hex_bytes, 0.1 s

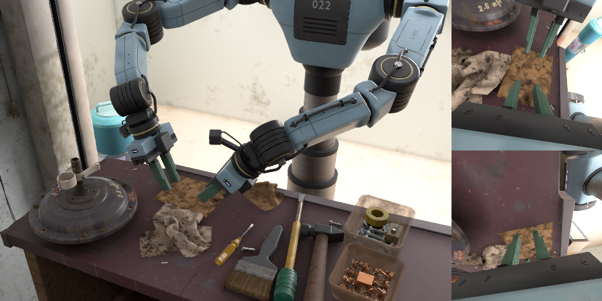R -130 614 879, 36 92 -19, 47 0 88, 26. L -41 608 832, -61 74 28, 42 0 91, 26. Camera 635, 0 52 86, 100 1 0

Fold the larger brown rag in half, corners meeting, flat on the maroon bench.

7E47F5819800800800C2A7DF7EE807800800800C27
